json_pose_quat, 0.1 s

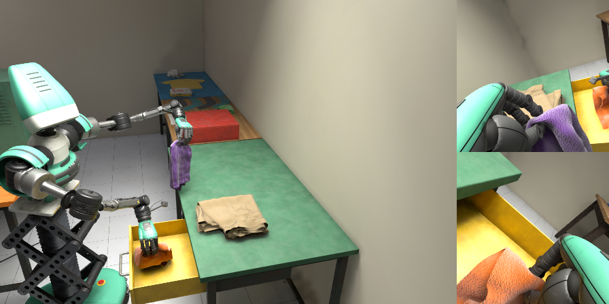R 501 -148 770, 9 -12 -99, 43 -89 15, 6, tips 9 30 124, 21 48 125, 8 53 128, -12 50 123, -27 49 109. L 552 303 1087, -3 -40 -92, -60 74 -30, 0, tips 22 -46 121, 30 -59 126, 5 -52 124, -12 -50 122, -27 -52 109. Base. Camera 875 -1353 1841, -4 90 -43, 100 5 1
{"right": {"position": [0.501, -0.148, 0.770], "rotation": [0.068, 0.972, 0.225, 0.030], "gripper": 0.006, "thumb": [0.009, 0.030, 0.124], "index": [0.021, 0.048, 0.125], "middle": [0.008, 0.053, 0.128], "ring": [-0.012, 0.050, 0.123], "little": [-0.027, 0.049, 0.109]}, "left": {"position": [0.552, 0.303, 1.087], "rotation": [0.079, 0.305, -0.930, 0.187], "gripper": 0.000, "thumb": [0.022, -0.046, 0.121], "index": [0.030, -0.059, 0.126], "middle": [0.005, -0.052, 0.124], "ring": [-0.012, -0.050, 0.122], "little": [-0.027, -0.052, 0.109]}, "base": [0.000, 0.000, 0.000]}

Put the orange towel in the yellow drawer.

{"right": {"position": [0.508, -0.164, 0.757], "rotation": [0.074, 0.973, 0.217, 0.022], "gripper": 0.000, "thumb": [0.020, 0.070, 0.106], "index": [0.019, 0.028, 0.114], "middle": [0.005, 0.037, 0.119], "ring": [-0.011, 0.044, 0.120]}, "left": {"rotation": [0.080, 0.304, -0.931, 0.187], "thumb": [0.020, -0.072, 0.107], "index": [0.020, -0.038, 0.117], "middle": [0.005, -0.045, 0.121], "little": [-0.027, -0.051, 0.109]}}
